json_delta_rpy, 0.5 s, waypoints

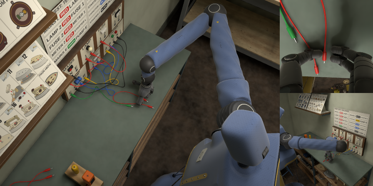R 523 -404 2, 1 0 -100, -13 -99 0, 21, tips 0 -22 159, 15 22 160, -15 22 160. Base. Camera 353 367 1489, 12 -47 -87, -92 -37 7

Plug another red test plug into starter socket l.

{"arm": {"position": {"x": -0.2, "y": -0.3, "z": -5.1}, "rotation": {"roll": 0.1, "pitch": 0.1, "yaw": 0.0}, "grip": 0.06, "thumb": {"thumb_x": 0.0, "thumb_y": 5.6, "thumb_z": -0.4}, "index": {"index_x": 0.0, "index_y": -7.7, "index_z": -0.4}, "middle": {"middle_x": 0.0, "middle_y": -6.1, "middle_z": -0.2}}, "base": {"forward": 0.0, "left": 0.1, "turn_left": 0.0}}
